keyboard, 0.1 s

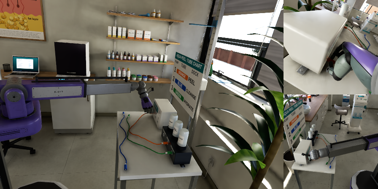R 136 611 1169, 34 94 7, 21 0 -98, 0, tips 16 37 104, 19 58 103, 7 32 70, -8 29 64, -17 31 56. Base. Camera 1523, 3 37 93, 100 -9 0

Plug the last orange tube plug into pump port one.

> d1
